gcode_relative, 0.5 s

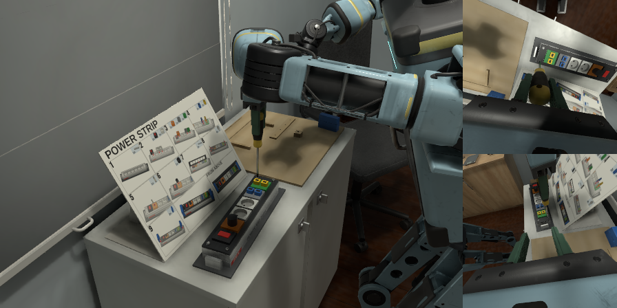R 359 -271 249, 21 76 -62, 96 -27 0, 46. L 430 -118 214, 0 1 -100, 18 98 1, 33. Base. Camera 270 922 753, 19 -84 -51, -98 -21 -2

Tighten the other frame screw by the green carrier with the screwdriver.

T2 G91 G1 X-3.3 Y1.0 Z26.5 A-0.2 B0.3 C3.6 S0.0
